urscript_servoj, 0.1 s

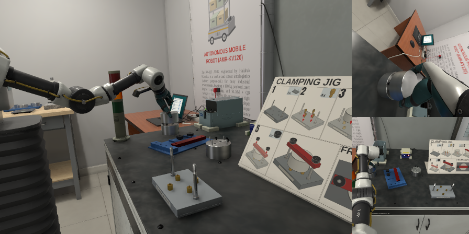R joints 58 -12 55 17 -76 -72, 708 -43 80, 41 -12 -90, 29 96 0, 82, tips 15 -1 125, 24 98 127, 6 95 125, -10 40 61, -21 39 55. Torso joints 362. Base. Camera 221 -1089 282, 44 88 -19, 89 -46 -6
servoj([1.0163, -0.2178, 0.9662, 0.3028, -1.3269, -1.2602])
rq_move(37)
set_thumb([0.015, -0.001, 0.125])
set_index([0.024, 0.098, 0.127])
set_middle([0.006, 0.095, 0.125])
set_ring([-0.010, 0.040, 0.061])
set_little([-0.021, 0.039, 0.055])
set_torso([0.362])
set_base([0.000, 0.000, 0.0000])

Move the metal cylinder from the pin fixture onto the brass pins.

servoj([1.0165, -0.2155, 0.9648, 0.3087, -1.3255, -1.2628])
rq_move(77)
set_thumb([0.016, 0.035, 0.124])
set_index([0.023, 0.084, 0.129])
set_middle([0.006, 0.077, 0.123])
set_ring([-0.010, 0.041, 0.057])
set_little([-0.021, 0.040, 0.052])
set_base([0.000, 0.000, 0.0003])
